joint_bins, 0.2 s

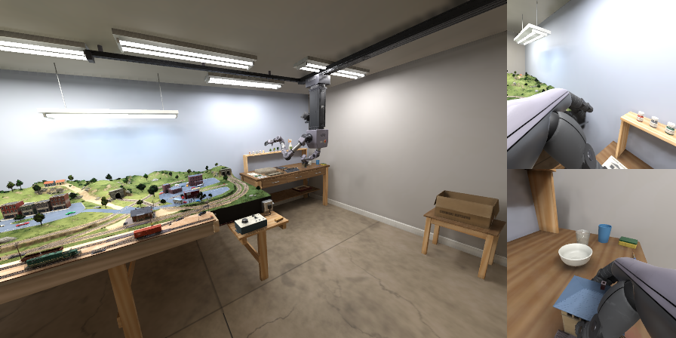R joints 25 9 52 -38 -58 121, 604 -473 -17, 49 -6 -87, -13 -99 0, 43, tips 15 18 124, 23 75 125, 5 75 125, -13 75 122, -33 72 109. L joints 23 40 125 11 -82 81, 568 432 427, 73 -22 -65, -51 -81 -30, 96, tips 15 12 123, 26 -105 124, 5 -106 125, -16 -106 122, -40 -102 103. Torso joints 784. Base. Camera -1468 2184 566, 80 -56 -19, -58 -81 -6

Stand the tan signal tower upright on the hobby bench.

129 128 124 127 131 130 74 128 128 128 128 128 128 128 128 128 128 128 128 128 128 128 128 128 128 128 128 128 255 128 128 128 128 128 128 128 128 128 128 128 128 128 128 128 128 128 128 128
